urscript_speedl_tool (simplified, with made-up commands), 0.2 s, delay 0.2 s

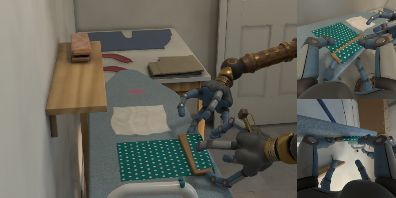R 154 625 1292, -50 39 -77, 32 -75 -58, 101, tips 0 -61 179, 60 0 178, 0 60 179, -60 0 179. L 180 624 1093, -68 40 61, 15 -74 65, 100, tips 0 60 179, 59 0 179, 4 -60 179, -59 0 179. Base. Camera 1563, 0 38 92, 100 1 0

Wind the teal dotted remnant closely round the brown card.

right: speedl(in_tool([-0.054, 0.020, 0.009, 0.16, 0.29, 0.59]), a=5)
right: rq_move(125)
right: set_thumb([0.000, 0.007, 0.004])
right: set_index([0.000, 0.000, 0.000])
right: set_middle([0.000, 0.000, 0.000])
right: set_ring([0.000, 0.000, 0.000])
left: speedl(in_tool([0.058, 0.019, 0.005, 0.15, -0.28, -0.61]), a=5)
left: rq_move(124)
left: set_thumb([0.000, 0.000, 0.000])
left: set_index([0.000, 0.000, 0.000])
left: set_middle([-0.007, 0.001, 0.000])
left: set_ring([0.000, 0.000, 0.000])
set_base([0.000, 0.000, 0.00])
